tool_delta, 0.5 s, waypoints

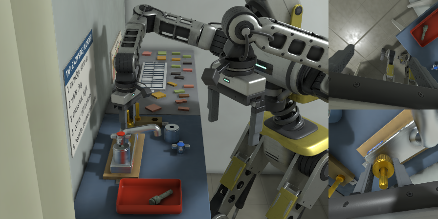R -118 653 1251, 0 100 0, -43 0 -90, 38. L 139 411 773, 0 100 0, -56 0 83, 110. Base. Camera 728, 0 43 90, 100 0 0

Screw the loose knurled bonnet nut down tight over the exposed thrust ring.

R500499500500500613490 L500500500 B500500500
